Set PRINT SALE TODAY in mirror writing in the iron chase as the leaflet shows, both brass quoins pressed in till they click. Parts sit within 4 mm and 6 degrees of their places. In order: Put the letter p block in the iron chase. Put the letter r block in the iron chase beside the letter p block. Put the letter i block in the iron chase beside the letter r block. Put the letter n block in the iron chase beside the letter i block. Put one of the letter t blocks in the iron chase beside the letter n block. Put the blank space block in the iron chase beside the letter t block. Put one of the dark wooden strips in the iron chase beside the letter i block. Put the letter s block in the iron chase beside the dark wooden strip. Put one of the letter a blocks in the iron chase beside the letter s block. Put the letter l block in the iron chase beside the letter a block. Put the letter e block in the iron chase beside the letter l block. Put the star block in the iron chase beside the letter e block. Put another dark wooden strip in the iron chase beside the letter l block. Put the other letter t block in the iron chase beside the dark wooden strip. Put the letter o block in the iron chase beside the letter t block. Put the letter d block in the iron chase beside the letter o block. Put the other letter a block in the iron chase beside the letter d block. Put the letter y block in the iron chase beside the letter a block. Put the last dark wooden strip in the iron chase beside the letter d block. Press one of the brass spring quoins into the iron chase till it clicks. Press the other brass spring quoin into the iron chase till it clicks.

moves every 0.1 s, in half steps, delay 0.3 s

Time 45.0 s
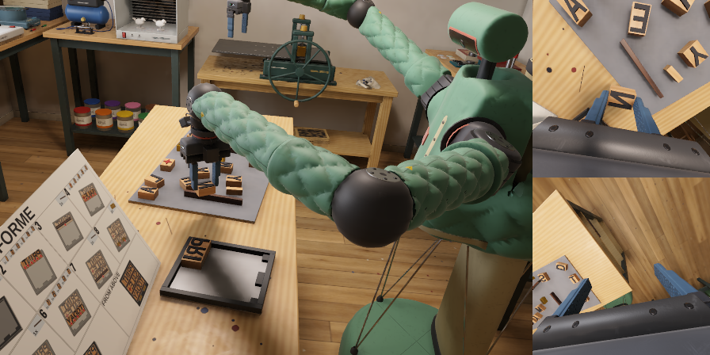C529 R482592703500600500540500592110e606563716 L472643487500600501591499542044e546586387

L500502373499542502500e558526455
L500510377500538500500e552526461
L498520386500534500500e544522470
L497526405498530499500e530524479
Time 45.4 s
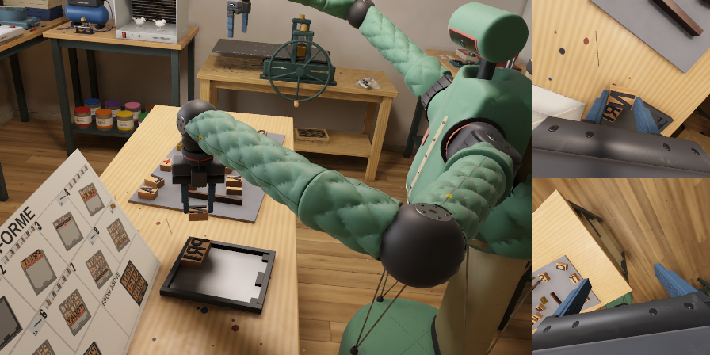C529 R482592702500600500540500592110e606563716 L472643460500600500599500511044e561592374

L499524428497522501500e520518487
L501520452497516501500
L501512471500510500500
L502504487500504500500
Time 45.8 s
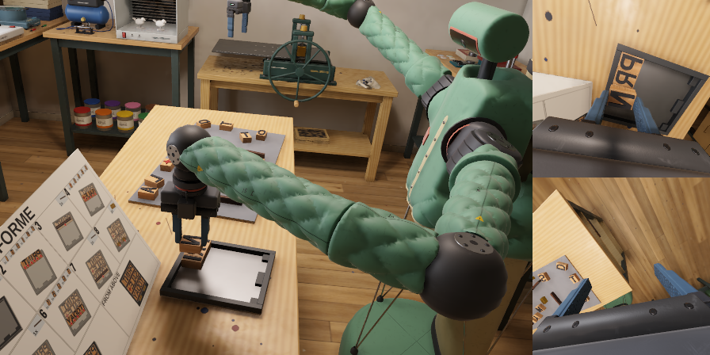C529 R482592702500600500540500591110e606563716 L471648438501600500599499488044e573597365

hold
hold
L502496501
hold
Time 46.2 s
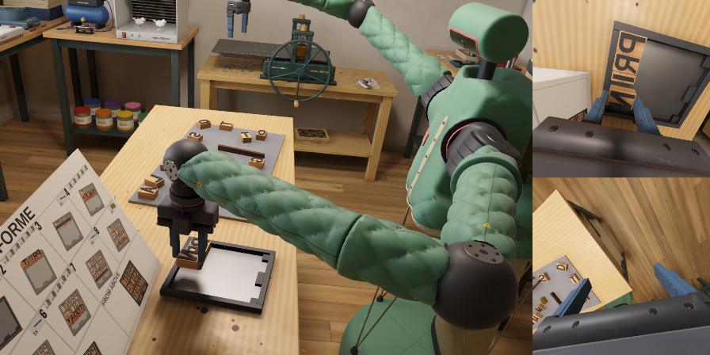C529 R482592702500600500540500591110e605563716 L471651432501600500598499482044e577599363

hold
hold
hold
L503496504
L504494506
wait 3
L502506501
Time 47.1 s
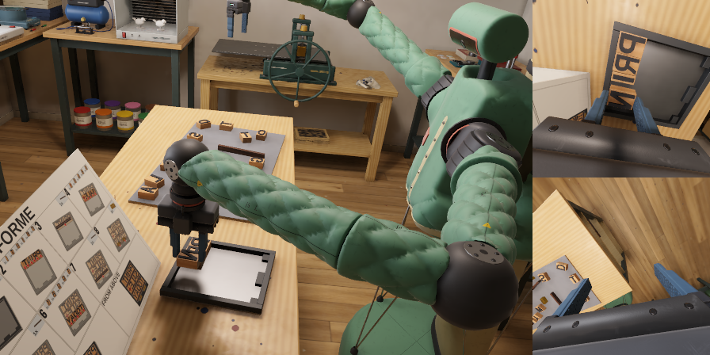C529 R482592702500600500540500591110e605563716 L471651432501600500598499482044e577599363

L500518500499500502500
L500524500
L502524501
L504520502
